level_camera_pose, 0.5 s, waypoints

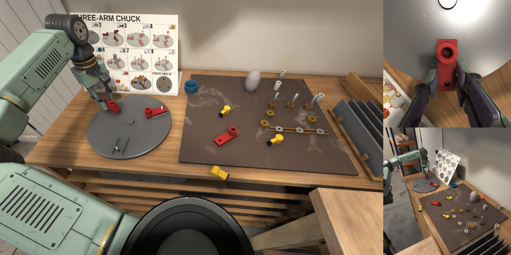R -319 417 467, 0 100 1, -56 0 -83, 27. Camera 1337, 0 78 63, 100 0 0
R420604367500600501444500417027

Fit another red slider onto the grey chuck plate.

R420610367500600500444500417018
